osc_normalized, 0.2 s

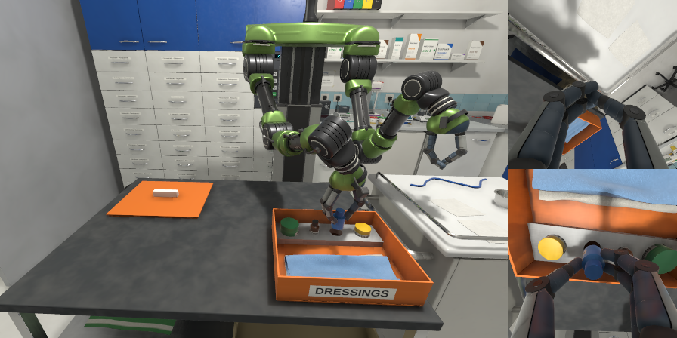R 671 17 957, 0 -2 -100, 20 -98 2, 24, tips 0 -21 145, 12 20 146, -12 20 146. L 587 311 1082, 22 4 -98, 75 64 19, 0, tips 0 0 140, 12 0 144, -12 4 142. Base. Camera 1203 -208 1318, -92 -2 -39, -3 100 1

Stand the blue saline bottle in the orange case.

[0.001, 0.000, -0.039, -0.001, -0.012, 0.000, 0.86, 0.000, 0.000, 0.000, 0.000, 0.000, 0.000, 0.000, 0.000, 0.000, 0.000, 0.000, 0.000, 0.000, 0.000, 0.000, 1.00, 0.000, 0.000, 0.000, 0.000, 0.000, 0.000, 0.000, 0.000, 0.000, 0.000, 0.000, 0.000]
